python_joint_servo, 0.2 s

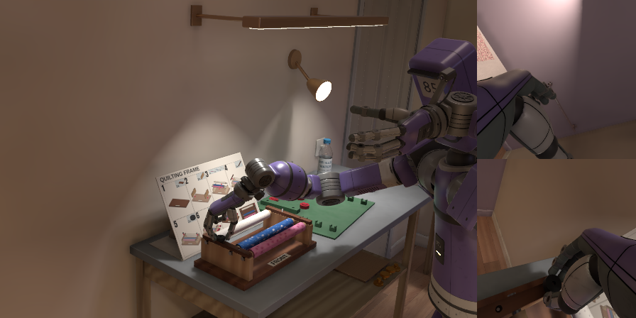R joints 68 30 -40 83 33 -81 33, 617 -195 121, 0 1 -100, 100 -6 0, 23, tips 15 28 124, 24 66 125, 7 65 124, -10 42 56. L joints 34 123 24 132 -112 69 1, 407 301 590, 96 -27 0, -26 -93 28, 96, tips 15 12 123, 21 -106 124, 4 -106 125, -13 -107 122. Torso joints 515. Base. Camera 695 1197 805, -8 -95 -30, -100 7 4
right.servo_j([1.187, 0.517, -0.699, 1.446, 0.574, -1.416, 0.584])
right.gripper.move(0.023)
right.move_thumb(0.015, 0.028, 0.124)
right.move_index(0.024, 0.066, 0.125)
right.move_middle(0.007, 0.065, 0.124)
right.move_ring(-0.010, 0.042, 0.056)
left.servo_j([0.589, 2.150, 0.412, 2.306, -1.956, 1.207, 0.015])
left.gripper.move(0.096)
left.move_thumb(0.015, 0.012, 0.123)
left.move_index(0.021, -0.106, 0.124)
left.move_middle(0.004, -0.106, 0.125)
left.move_ring(-0.013, -0.107, 0.122)
torso.move(0.515)
base.move(0.000, 0.000, 0.000)

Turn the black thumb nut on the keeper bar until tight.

right.servo_j([1.190, 0.514, -0.700, 1.440, 0.575, -1.415, 0.581])
right.gripper.move(0.026)
right.move_thumb(0.015, 0.027, 0.124)
right.move_index(0.024, 0.068, 0.125)
right.move_middle(0.007, 0.067, 0.124)
